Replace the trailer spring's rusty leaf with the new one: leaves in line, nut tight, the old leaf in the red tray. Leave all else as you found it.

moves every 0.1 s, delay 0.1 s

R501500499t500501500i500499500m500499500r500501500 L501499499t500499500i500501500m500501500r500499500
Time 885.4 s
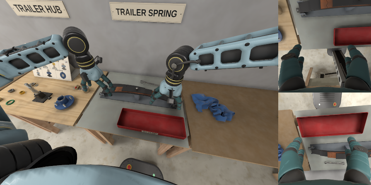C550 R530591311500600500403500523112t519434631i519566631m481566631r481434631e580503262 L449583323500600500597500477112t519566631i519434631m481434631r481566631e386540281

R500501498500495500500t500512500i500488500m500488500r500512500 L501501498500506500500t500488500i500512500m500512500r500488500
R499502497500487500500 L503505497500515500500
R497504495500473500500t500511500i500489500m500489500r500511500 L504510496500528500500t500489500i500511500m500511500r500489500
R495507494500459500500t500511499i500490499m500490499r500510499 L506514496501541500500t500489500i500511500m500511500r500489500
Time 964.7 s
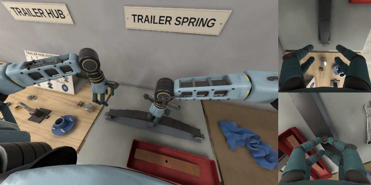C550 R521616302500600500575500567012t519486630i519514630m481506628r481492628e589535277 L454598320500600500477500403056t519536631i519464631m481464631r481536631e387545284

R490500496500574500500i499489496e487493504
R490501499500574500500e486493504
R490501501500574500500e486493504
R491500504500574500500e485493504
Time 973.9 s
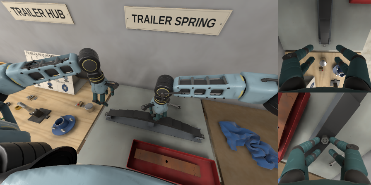C550 R522616308500600500453500588020t519482631i519518631m481518631r481482631e589538277 L454598320500600500477500403056t519536631i519464631m481464631r481536631e387545284

R496500504501461500500t500501499i500497499m500498499r500502499
R499500501501483500500t500505498i500491497m500492497r500508497
Rt500509496i500484493m500485493r500514494
R501499498t500510496i500482492m500484493r500515493
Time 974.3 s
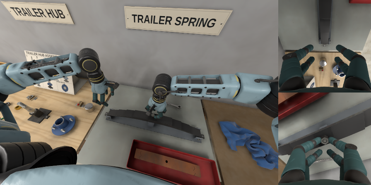C550 R520616309500600500419500559015t519485630i519516631m481513630r481486630e588540278 L454598320500600500477500403056t519536631i519464631m481464631r481536631e387545284

Ri500484493m500490495r500510495
R503499497500512500500t500510497i500483493m500493497r500508497
R505499494500535500500t500509497i500484494r500507498e502494498
R507499491500557500500m500494498r500506498e505492496
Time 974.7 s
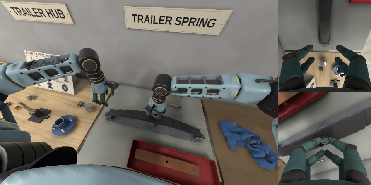C550 R521617309500600500420500561012t519487630i519515631m481505627r481493627e588540278 L454598320500600500477500403056t519536631i519464631m481464631r481536631e387545283

R506499488500569500500t500508497i500485494m500495498r500505498e504491496
R504499487500573500500t500506498i500487495m500496499r500504499e503494497
R502499487500574500500i500488496m500497499r500502499e501494498
R499499487500574500500t500505498i500489496m500498499e499493499
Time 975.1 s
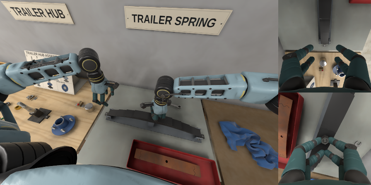C550 R522616306500600500494500600012t519487630i519515631m481506628r481493628e589537277 L454598320500600500477500403056t519536631i519464631m481464631r481536631e387545284

R497499488500574501500t500505498i500490496m500499499r500501499e496493500
R494500489500574501500t500504499i500491497m500500499r500500499
R493499491500574500500i500492497m500501500r500499500
R491499493500574500500t500505498i500491497m500499500r500501500
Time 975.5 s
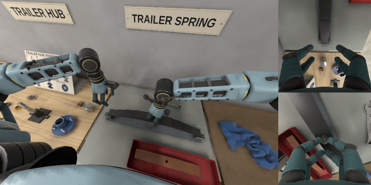C550 R521616302500600500575500567013t519486631i519515631m481507628r481492628e588535277 L455598320500600500477500403056t519536631i519464631m481464631r481536631e387545284

R490499495500574500500t500506498m500498500r500502500e488493504
R489500498500574500500e486492504
R490500501500574500500
R491500503500574500500i500493497
